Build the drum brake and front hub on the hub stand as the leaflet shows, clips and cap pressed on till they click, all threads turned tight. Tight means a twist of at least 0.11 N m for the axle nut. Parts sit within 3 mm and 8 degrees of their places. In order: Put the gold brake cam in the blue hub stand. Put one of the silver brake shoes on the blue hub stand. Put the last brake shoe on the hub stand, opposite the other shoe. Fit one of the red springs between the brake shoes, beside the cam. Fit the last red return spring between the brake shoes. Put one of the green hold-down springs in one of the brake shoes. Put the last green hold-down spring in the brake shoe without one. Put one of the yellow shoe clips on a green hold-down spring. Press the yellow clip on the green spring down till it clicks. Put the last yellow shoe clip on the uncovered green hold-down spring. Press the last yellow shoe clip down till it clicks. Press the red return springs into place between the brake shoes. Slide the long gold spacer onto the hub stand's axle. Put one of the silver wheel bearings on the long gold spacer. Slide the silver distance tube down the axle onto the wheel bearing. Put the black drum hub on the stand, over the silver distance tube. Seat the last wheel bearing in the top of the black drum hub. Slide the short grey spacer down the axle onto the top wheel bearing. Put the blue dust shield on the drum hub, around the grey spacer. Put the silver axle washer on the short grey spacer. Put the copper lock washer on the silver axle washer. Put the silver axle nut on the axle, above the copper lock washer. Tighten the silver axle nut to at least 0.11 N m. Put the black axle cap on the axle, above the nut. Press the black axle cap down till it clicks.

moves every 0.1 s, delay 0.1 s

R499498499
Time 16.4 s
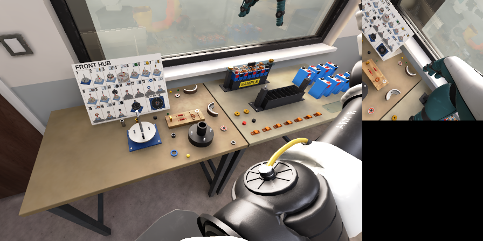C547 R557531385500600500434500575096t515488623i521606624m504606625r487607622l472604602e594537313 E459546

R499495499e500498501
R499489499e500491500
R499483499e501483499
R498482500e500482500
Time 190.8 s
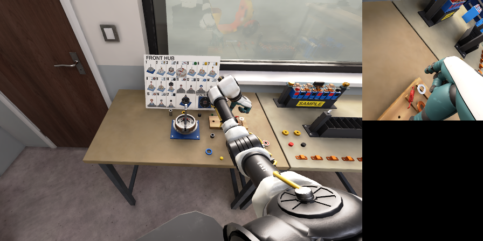C547 R575647404501600497596500527071t515488623i515605624m506544575r490541566l478539559e549606317 E473546

R502498496501482500500t500516500i500488501
R504498495502476501500t500515499i500486501
R504498496502474501500t500511494i500487494
R503499495502472501500t500507492i500488487
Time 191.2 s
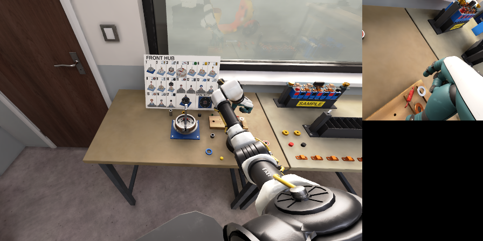C547 R576647403501600498588500547051t515502624i515593625m506544575r490541566l478539559e557610311 E473546

R503499495502471502500t500503494i500496492
R503499495501471502500t500504493i500498493
R503499496501472502500t500504497i500498500m500500499
R503500496501472502500t500510498i501492499m500500497r500500498l500500498
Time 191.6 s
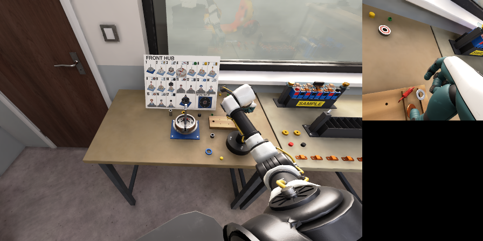C547 R577647402499600500561500579039t515510615i515583615m506544575r490541566l478539559e572611302 E473546

R504500496501471502500t500502500i500499500m500500499r499500500l501500500
R504499495501472503500t500504499i500496498m500500499r500500499l501500499
R504499496501472503500t500507498i500493498m500500497r500500497l500500497
R504500496501472503500i501492498r500500497l500500497
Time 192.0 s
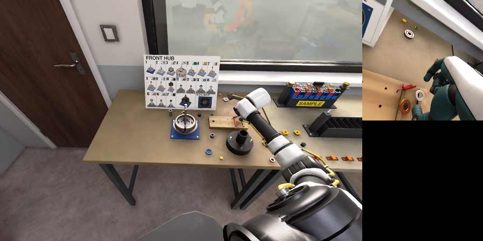C547 R578648400497600500524500597030t515515613i516578613m506544573r490540565l479539559e587604296 E473546

R504500496500472502500t500494498i500506499m500500502r500500502l500500502
R504500497500472502500t500491499m500500504r500500502l500500503
R504500497500472502500i499508500r500500502l500500502
R503499497500476502500r500500501l500500501
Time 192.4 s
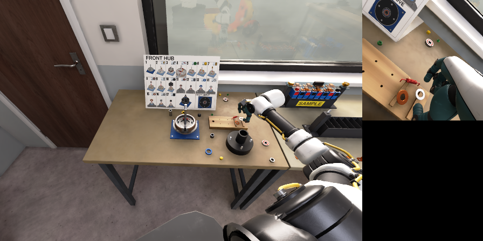C547 R580649399494600498483501599031t515515611i516579612m506544573r490540565l479539559e595594296 E473546

R502498497500481502500
R501498498500489501500
hold
hold
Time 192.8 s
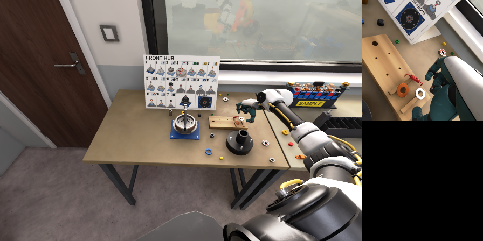C547 R581649398492600497456500590035t515512611i515581612m506544574r490540566l478539559e595591299 E473546

hold
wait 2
R498498499
hold
hold
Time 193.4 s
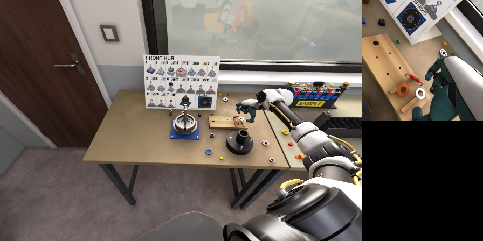C547 R581649398492600496456500590035t515512611i515581612m506544574r490540566l478539559e595592299 E473546

hold
R495501497
R490505495
R488507494
R490506495
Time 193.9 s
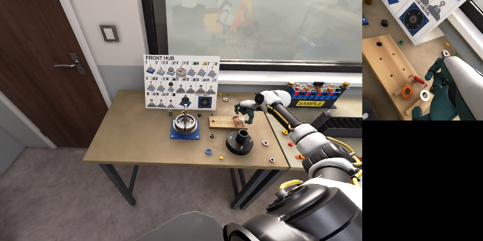C547 R578651397492600496456500590035t515512611i515581612m506544574r490540566l478539559e595593298 E473546

R493504497
R497503498
R499502499
R499502499
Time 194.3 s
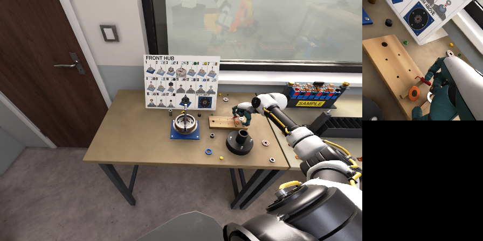C547 R576654396492600496456500590035t515512611i515581612m506544574r490540566l478539559e594595297 E473546

R499501498
R500500497
R500500496i500501501
R501500496
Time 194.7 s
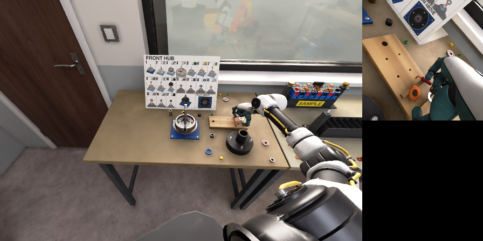C547 R577654396492600497456499590035t515512611i515581611m506544574r490540566l478539559e594595297 E473546

R501500496
hold
R500499497
R500499497
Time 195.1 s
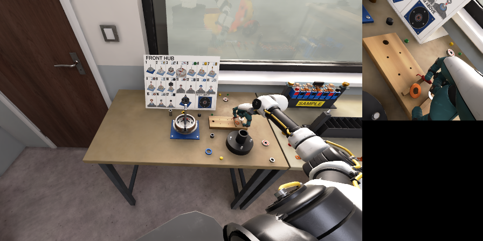C547 R577654395492600497456499590035t515512611i515581612m506544574r490540566l478539559e595594296 E473546

hold
hold
hold
R499498498
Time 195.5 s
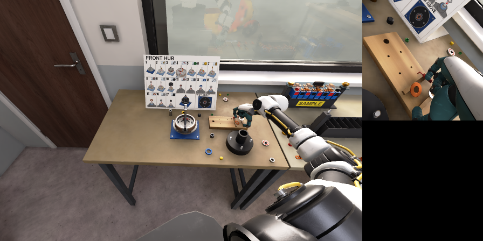C547 R577654395492600497456500590035t515512611i515581612m506544574r490540566l478539559e595594296 E473546

R500498497
R500494497
R499491498500502500500t501505496i501494496
R499491500500508500500t500506499i500498500
